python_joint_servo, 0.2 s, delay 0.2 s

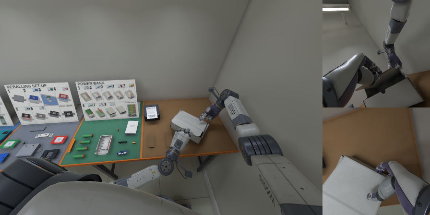R joints 60 5 -29 32 48 -90 38, 643 -91 103, -61 52 -60, 64 -13 -76, 76, tips 15 2 125, 23 92 125, 6 96 125, -10 40 66, -22 39 60. L joints -4 14 -47 106 -100 -32 102, 478 -27 152, 86 -27 -44, -42 13 -90, 0, tips 15 -42 123, 25 -48 125, 5 -46 122, -9 -41 63, -21 -40 57. Torso joints 782. Base. Camera 126 26 692, 66 22 -72, 31 -95 0
right.servo_j([1.045, 0.081, -0.507, 0.553, 0.835, -1.573, 0.656])
right.gripper.move(0.076)
right.move_thumb(0.015, 0.002, 0.125)
right.move_index(0.023, 0.092, 0.125)
right.move_middle(0.006, 0.096, 0.125)
right.move_ring(-0.010, 0.040, 0.066)
right.move_little(-0.022, 0.039, 0.060)
left.servo_j([-0.075, 0.242, -0.822, 1.853, -1.742, -0.562, 1.781])
left.gripper.move(0.000)
left.move_thumb(0.015, -0.042, 0.123)
left.move_index(0.025, -0.048, 0.125)
left.move_middle(0.005, -0.046, 0.122)
left.move_ring(-0.009, -0.041, 0.063)
left.move_little(-0.021, -0.040, 0.057)
torso.move(0.782)
base.move(0.000, 0.000, 0.000)

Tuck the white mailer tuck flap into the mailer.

right.servo_j([1.063, 0.064, -0.504, 0.497, 0.849, -1.599, 0.645])
right.gripper.move(0.061)
right.move_index(0.023, 0.083, 0.126)
right.move_middle(0.005, 0.070, 0.122)
left.servo_j([-0.059, 0.238, -0.823, 1.831, -1.746, -0.561, 1.795])
left.move_thumb(0.016, -0.048, 0.121)
left.move_index(0.023, -0.044, 0.124)
left.move_middle(0.006, -0.048, 0.125)
left.move_ring(-0.010, -0.041, 0.062)
left.move_little(-0.021, -0.040, 0.056)
